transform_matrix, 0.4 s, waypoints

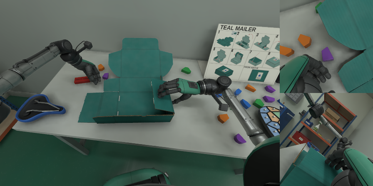R 404 -216 89, 15 64 -75, 14 74 66, 74, tips 15 2 125, 21 91 125, 4 91 125, -13 91 122, -27 93 108. L 626 98 45, -49 -24 -84, -87 25 43, 25, tips 15 -27 125, 21 -67 126, 4 -67 126, -13 -68 121, -27 -69 110. Base. Head -13 44. Camera 134 -19 508, 61 -16 -78, -22 -97 3
right matrix: -0.979 0.139 0.150 0.404 0.204 0.739 0.642 -0.216 -0.022 0.659 -0.752 0.089; gripper: 0.074; thumb: 0.015 0.002 0.125; index: 0.021 0.091 0.125; middle: 0.004 0.091 0.125; ring: -0.013 0.091 0.122; little: -0.027 0.093 0.108
left matrix: -0.103 -0.868 -0.485 0.626 -0.938 0.247 -0.243 0.098 0.331 0.430 -0.840 0.045; gripper: 0.025; thumb: 0.015 -0.027 0.125; index: 0.021 -0.067 0.126; middle: 0.004 -0.067 0.126; ring: -0.013 -0.068 0.121; little: -0.027 -0.069 0.110
base: 0.000 0.000 0.000
head: -0.225 0.767

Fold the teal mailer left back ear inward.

right matrix: -0.979 0.140 0.149 0.404 0.204 0.741 0.639 -0.216 -0.021 0.656 -0.754 0.088; gripper: 0.073; index: 0.021 0.092 0.125; middle: 0.004 0.088 0.125; ring: -0.012 0.092 0.122
left matrix: -0.105 -0.873 -0.476 0.629 -0.942 0.241 -0.235 0.093 0.320 0.423 -0.848 0.040
